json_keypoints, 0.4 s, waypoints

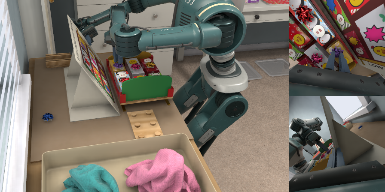R 512 -196 133, -15 99 -1, 86 13 -50, 3. L 380 -43 126, 0 0 -100, 76 -65 0, 14. Base. Camera 433 1240 817, -11 -82 -56, -99 11 4
{"right": {"points": [529.9, -314.4, 133.7, 502.1, -197.2, 138.5, 521.5, -194.3, 127.1]}, "left": {"points": [379.8, -43.9, 245.5, 392.5, -54.3, 125.4, 366.7, -32.4, 125.6]}, "base": [0.0, 0.0, 0.000]}

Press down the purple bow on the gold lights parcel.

{"right": {"points": [528.9, -314.5, 133.9, 503.1, -196.9, 137.9, 520.2, -194.5, 127.8]}, "left": {"points": [379.7, -44.0, 236.2, 392.3, -54.4, 116.2, 366.6, -32.5, 116.3]}, "base": [0.0, -0.1, 0.000]}
